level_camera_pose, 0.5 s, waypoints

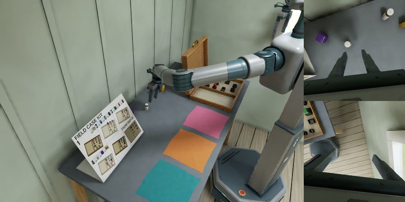R 1027 643 1761, 0 100 0, 81 0 59, 128. L 8 941 1262, -15 98 13, 63 -1 77, 50. Base. Camera 1045, 0 61 80, 100 0 0
R757661690500600500581500559128 L502735566485598513563499577050 B500500500

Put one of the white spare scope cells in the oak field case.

R757661690500600500581500558128 L492742567484598513563500578050
